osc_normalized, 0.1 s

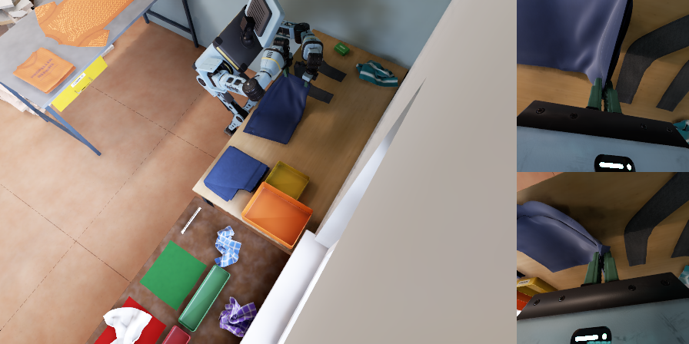R 440 -14 186, 26 -6 -96, 5 100 -4, 7. L 580 -16 185, -8 -4 -100, 1 100 -4, 6. Base. Camera 1031 -1176 1725, -23 31 -92, 84 54 -3

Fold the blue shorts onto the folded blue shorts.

[-0.002, -0.001, 0.065, 0.000, -0.005, -0.001, 0.90, -0.001, 0.000, 0.064, 0.000, 0.000, 0.000, 0.92, 0.000, 0.000, 0.000]
